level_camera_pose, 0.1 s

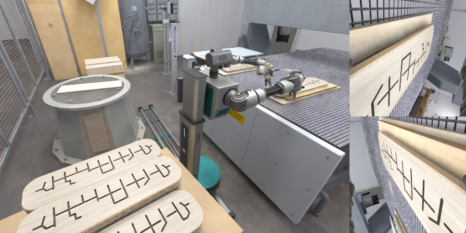R 1109 642 1518, 80 42 44, -37 91 -20, 126, tips 0 -75 145, 23 103 129, 0 74 147, -23 96 135. L 995 641 1759, 82 41 40, 36 -91 19, 126, tips 0 76 145, 23 -103 129, 0 -74 147, -23 -95 135. Base. Camera 1679, 0 53 85, 100 0 0
R777661630580542544463591480126t500500500i500500500m500500500r500500500 L749660690582541540536409519126t500500500i500500500m500500500r500500500 B500500500

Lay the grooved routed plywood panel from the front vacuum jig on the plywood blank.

R763661628574550544451586484126r500508493 L738661680580549535540414530126m500501500r500490492
